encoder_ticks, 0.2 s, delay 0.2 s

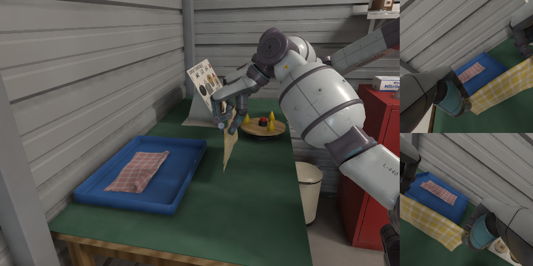R joints 64 36 -50 115 28 -90 54, 704 -98 996, 5 0 -100, 100 0 5, 0, tips 22 47 152, 25 68 153, 9 56 79. L joints 50 25 -30 116 17 -97 37, 699 120 996, 4 1 -100, -100 -1 -4, 0, tips 22 -47 153, 25 -68 154, 9 -56 79. Torso joints 517. Base. Camera 594 848 1290, 23 -89 -38, -97 -24 -3
2775,2456,1473,3357,2361,1024,2667,0,22,47,152,25,68,153,9,56,79,2617,2331,1704,3370,2241,946,2466,0,22,-47,153,25,-68,154,9,-56,79,517,0,0,2048

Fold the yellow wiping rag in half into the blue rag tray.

2836,2344,1444,3218,2332,1037,2648,0,23,53,150,26,62,152,9,56,79,2656,2365,1742,3263,2301,1024,2403,0,22,-56,150,26,-60,151,9,-56,79,517,0,0,2048
